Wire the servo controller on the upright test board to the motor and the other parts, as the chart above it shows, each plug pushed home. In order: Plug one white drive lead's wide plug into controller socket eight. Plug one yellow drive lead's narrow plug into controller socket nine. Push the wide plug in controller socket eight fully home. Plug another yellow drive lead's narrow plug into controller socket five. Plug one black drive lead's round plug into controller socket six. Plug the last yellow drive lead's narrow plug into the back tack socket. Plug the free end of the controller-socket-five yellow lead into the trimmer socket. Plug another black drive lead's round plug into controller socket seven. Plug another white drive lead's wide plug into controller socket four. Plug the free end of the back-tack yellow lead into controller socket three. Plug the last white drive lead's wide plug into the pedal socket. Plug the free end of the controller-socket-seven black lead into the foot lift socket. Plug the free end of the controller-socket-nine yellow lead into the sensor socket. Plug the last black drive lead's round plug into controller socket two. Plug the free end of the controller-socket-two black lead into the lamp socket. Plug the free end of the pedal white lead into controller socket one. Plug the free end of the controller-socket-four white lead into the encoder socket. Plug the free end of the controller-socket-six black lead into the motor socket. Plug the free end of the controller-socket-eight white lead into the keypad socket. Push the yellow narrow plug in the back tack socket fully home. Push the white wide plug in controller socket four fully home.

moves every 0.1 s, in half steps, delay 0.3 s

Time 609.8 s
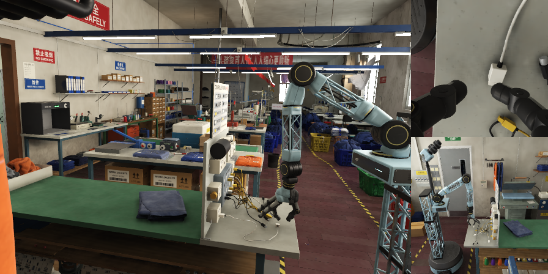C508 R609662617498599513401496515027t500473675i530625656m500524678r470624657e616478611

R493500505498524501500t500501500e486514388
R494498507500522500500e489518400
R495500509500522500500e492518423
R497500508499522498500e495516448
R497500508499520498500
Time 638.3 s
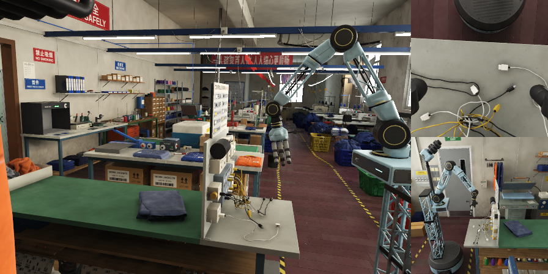C508 R609589642522597495476500403129t500423676i530619662m500575679r470625657e663434614

R491548519496576502500m500489500e465526524
R490550517496580502500t500506500m500489500
R492550517496582502500t500505500m500489500
R493552518497582503500t500506500m500489500
R492552517497582503500t500508500m500489500
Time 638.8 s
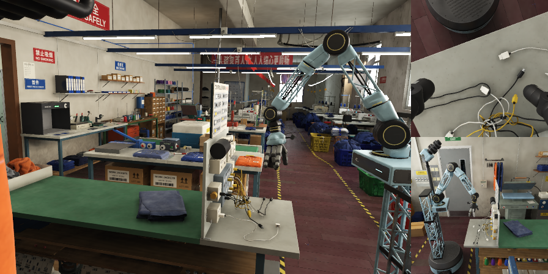C508 R607597644517597483435499424108t500433676i530619662m500564678r470625657e656439618

R494552516497582503500t500509500m500489500
R492550517500582504500t500509500m500489500
R493550514500580504500t500508500m500488500
R492552512501580506500t500508500m500488500e493520534
R489556509501578506500t500509500m500488500
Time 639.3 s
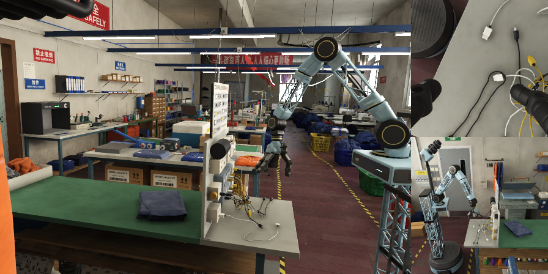C508 R604611648499597474400497491083t500441676i530619662m500548678r470625657e650445627

R481562506500572504500t500510500m500488500
R478564499500564504500t500511500m500494500
R481550497502548504500t500512500m500495500
R489530496503528503500t500512500
R491518495502516504500t500513500e511516541
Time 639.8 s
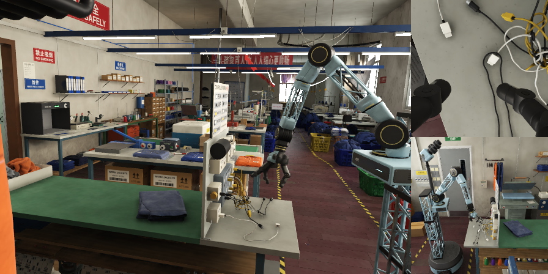C508 R600628652479596483424494564050t500455676i530619662m500528679r470625657e646454640

R490516498501514502500t500504499i500505495m500492498r500499501e510516537
R492518497500514500500t500501500i500506495m500500499r500500499e495516518
R494520496498514501500t500503500m500501500e467512475
R490516498501514502500t500504500r500501499e452510445
R487516499503514501500r500503497e455512448
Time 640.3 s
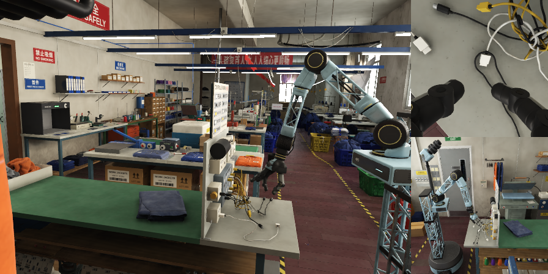C508 R596636651474596490441492581030t500469676i530619662m500522678r470625657e647459649

R489520500501518502500r500503497e457516456
R487536499501524502500r500504496
R476550495503530501500r500503497
R475558493503524501500
R480556498503514501500
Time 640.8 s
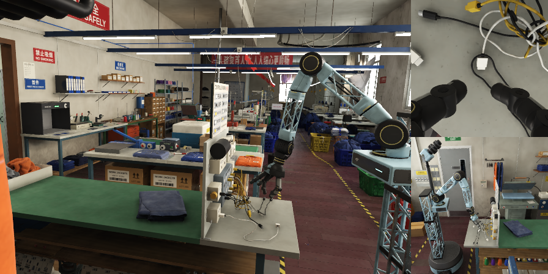C508 R594642651472596494455492589029t500472676i530624657m500524678r470621661e634464637

R484550503r500503497
R485548500e466546491
R488538497r500503497e474538496
R491526500r500503497e482526493
R496512500r500503497e490514491
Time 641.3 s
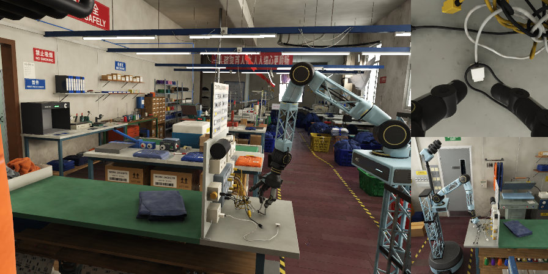C508 R589655650471596499468492594029t500473676i530625657m500524678r470620661e622476629

Rr500503497e496506495
hold
hold
hold
R497504499497496499500
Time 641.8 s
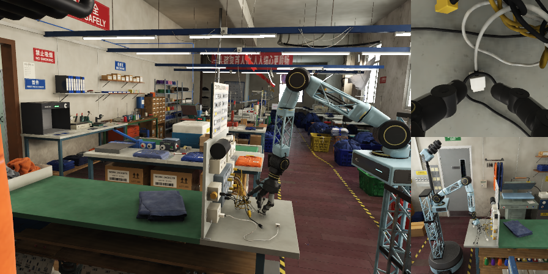C508 R587661650471596499468491594029t500473676i530625657m500524678r470616664e618482629

R496508500497492499500
R495508502496490500500
R493508499495488498500
R496510500495488498500
R496510502497490497500
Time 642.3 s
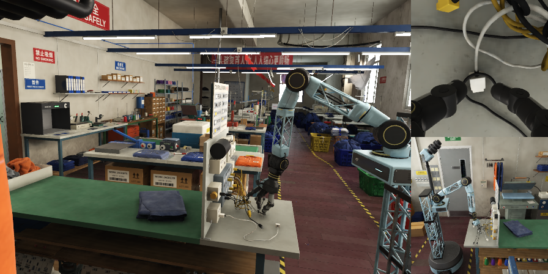C508 R587663650472596497464492593029t500473676i530625657m500524678r470616665e618482631

R494510501497492499500
R497510499497494499500
R500510500
R500510500
R500510500
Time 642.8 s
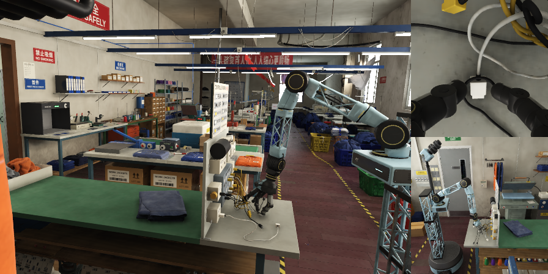C508 R585666650474596491456496590029t500473676i530625657m500524678r470616665e622485644

R500510500
R500510500
R500508500m500501500
R499506498
hold
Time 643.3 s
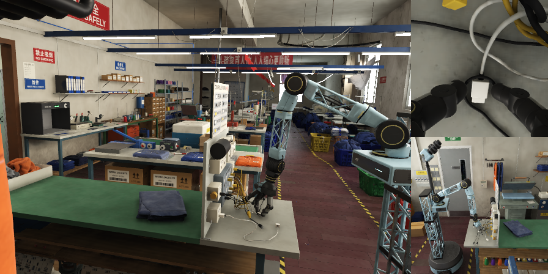C508 R585668650474596490455497589029t500473676i530625657m500524678r470616665e621488644

R500502500
hold
Rt500504500m500497500r500509492
Rt500505500m500495500
Rt500505500
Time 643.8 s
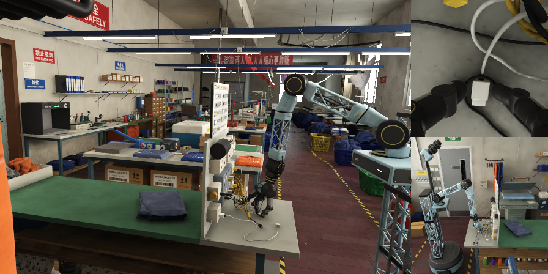C508 R585669650474596491455497589029t500473676i530625657m500525678r470616665e620489643

Rt500505500m500495500
Rt500505500m500495500
Rt500506500m500500499
Rt500503500
Rt500509497i500498501m500485495r500503497
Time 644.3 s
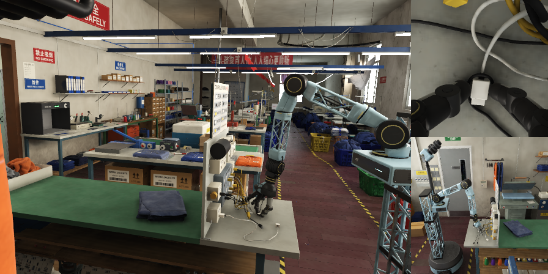C508 R585669650474596491455497589020t500478676i530625657m500521679r470620661e620489643

Rt500516493i500495504m500472489r500499500
Rt500523489i500493506m500463483r500496504
Ri500492506r500494504
Ri500492506r500495504
R502498499i500492506r500493505
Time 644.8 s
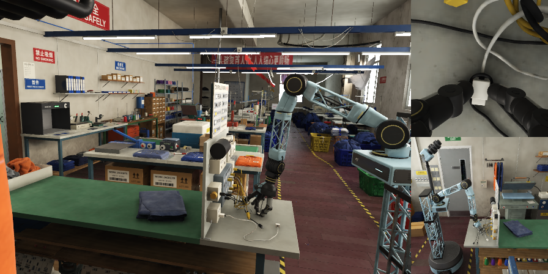C508 R585669650474596491455497589016t500481676i530621660m500520678r470617664e620489643

R504494500i500492505r500492505
R506492499i500492505r500495503
R507492501i500492505r500497502
R509494500i500492505r500496502
R509494500i500492505r500496502
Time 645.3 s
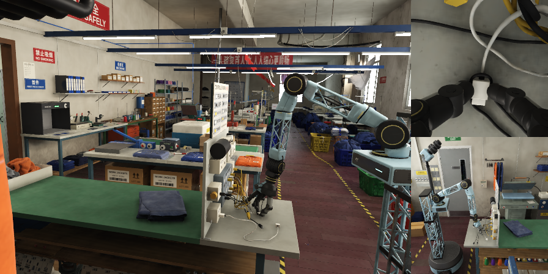C508 R586668650474596491456497590015t500481676i530608669m500519677r470606671e621487643

R511494500
R509494500i500495502r500497501
hold
R502500499r500496502
Ri500496502r500496502
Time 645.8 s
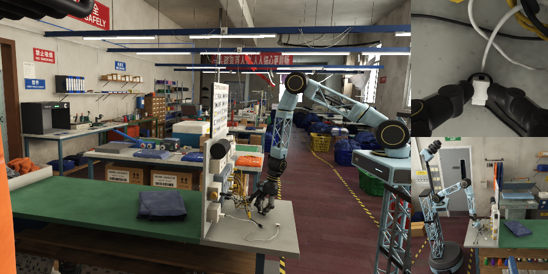C508 R588666650474596491455497589015t500481676i530600674m500519677r470601674e621486642

hold
hold
hold
R507498501499502498500t500521490m500467484r500498500
R513498501500504496500t500520491m500468486
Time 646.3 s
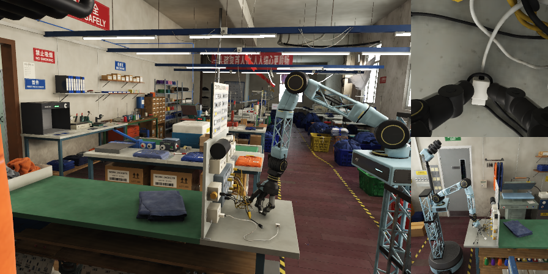C508 R588666650474596491455497589015t500481676i530596676m500519677r470596676e621486642

R523500503501506493500t500519491m500470486
R528500503501506493500t500518492m500471487
R530500504500506491500
R532500503502508490500t500517492e514494518
R532500503502508490500m500472488e512494517
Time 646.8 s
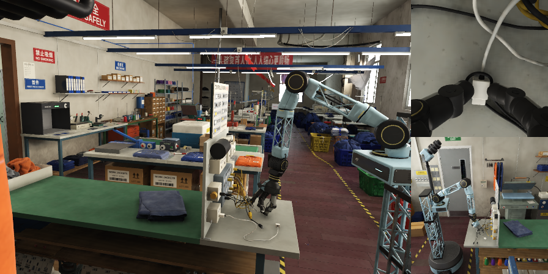C508 R593666650477597492459498591015t500481676i530596676m500520678r470594676e622485643

R531502502500506491500e508498514
R529502502501504493500t500517493
R529504502501504493500
R529502501501502493500
R529502502501502493500
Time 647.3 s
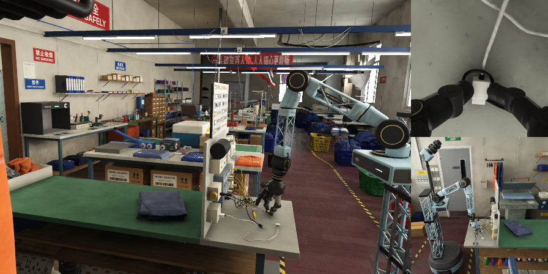C508 R600666651484598494464500593015t500481676i530595676m500520678r470594676e624483645

R529504502502504495500
R529504501504504494500
R528504499503502492500
R529502501501502493500
R525502502502502495500
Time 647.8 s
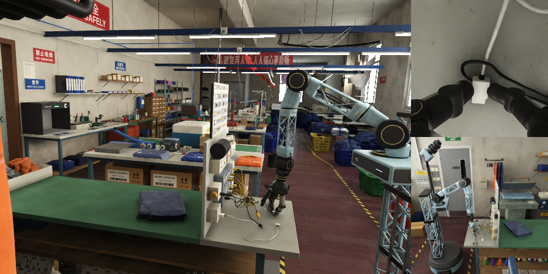C508 R608667652489599496467500594015t500481676i530595676m500520678r470594676e623483642

R515502500
R510504498501500497500
hold
hold
hold
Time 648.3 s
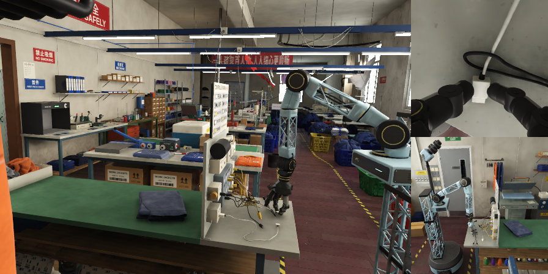C508 R613667652492600498468500595015t500481676i530595676m500520678r470594676e622483640

hold
hold
hold
R499500498
hold
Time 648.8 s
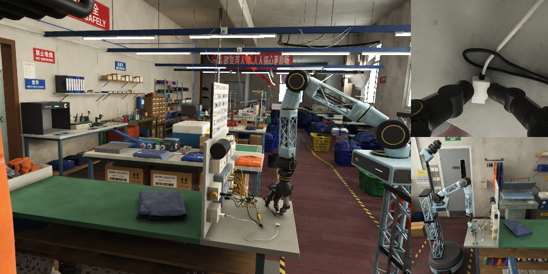C508 R613667652493600498468500595015t500481676i530595676m500520678r470594676e622483640

Rm500486494
Rt500511496m500485494
Rt500497503i500530480m500507505r500531481
Rt500499503m500504505
Rt500501502i500523484m500502503
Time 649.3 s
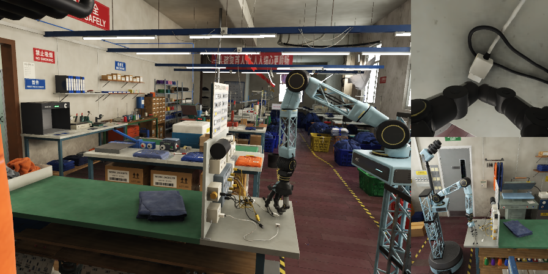C508 R613667652493600498468500595000t500488673i530595676m500506674r470594676e622483640

Rt500503501m500497501
R497500499499500498500t500501499m500498499
R491500500501500497500t500508497i500498502m500488495r500499500
Rt500514493i500494505m500479489r500495504
Ri500491508m500479490r500490508
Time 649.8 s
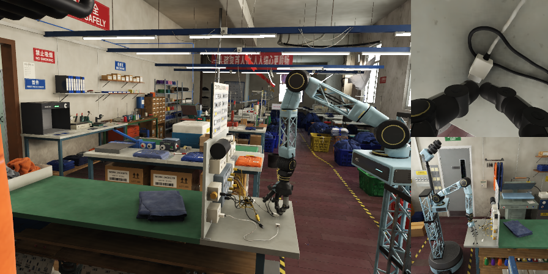C508 R613667652494600498468500595000t500488676i530625657m500509678r470623658e623483642

Rt500507497i500492506m500489495r500488509
Rt500501499i500492506m500498499r500491506
Rt500500499i500492506r500499500
R501496497502500499500t500498500i500496503m500500499r500504497
R501486497506500499500t500490501i500504497m500509501r500511492
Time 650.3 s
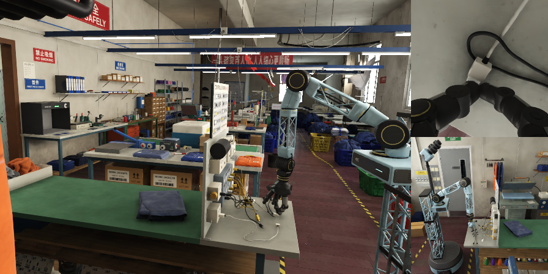C508 R612667652494600498468500595000t500489675i530614665m500508677r470608671e623483642

R499476498513500501500t500481501i500510493m500520501r500513490
R496466495517500499500t500480500i500513489m500522501r500512490e468480383
R495460493520498500500t500489500i500509493m500511500r500509493e477476383
R490454493522496499500t500503500m500497500e488472387
R484448489523492497500t500503500i500504496m500496500e495470380
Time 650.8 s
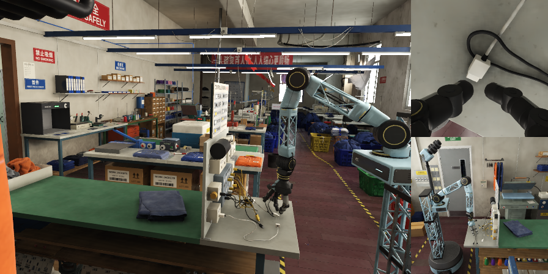C508 R612663652495600506468493594028t500473676i530620661m500525678r470620661e618480626

R477440486524488494500t500499500m500501500
R471432484524482494500t500494500m500507500
R466422482522472495500t500499500m500501500
R470414482514456496500t500498500m500502500
R478414485505444498500t500495500m500505500
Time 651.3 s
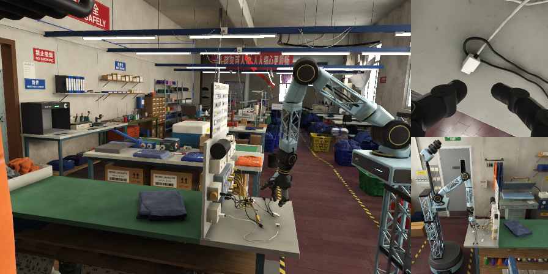C508 R608650650495597523461477589031t500472676i530624657m500526678r470625657e617473602

R488424492502444499500t500491500m500509500
R492436492497448499500t500489500m500511500e560436528
R494442492495450498500t500488500m500511500
R497452499495460498500t500488500m500511500e560446563
R500466500497470499500t500488500m500511500e547462552
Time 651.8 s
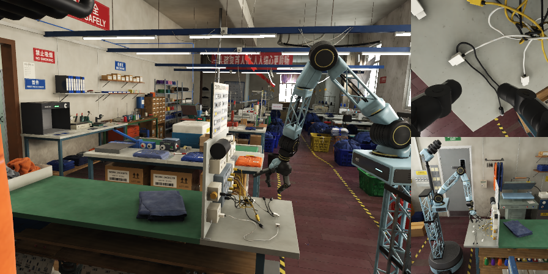C508 R602627645484596525424472559051t500462676i530625657m500536678r470625657e633454588

R498474495497474499500t500488500m500512500e539470549
R498476496497476497500t500488500m500512500e534476533
R500474500495476498500t500488500m500511500e524484505
R499474498495474498500e518486486
R498470495495468498500t500498500m500501500e516486482
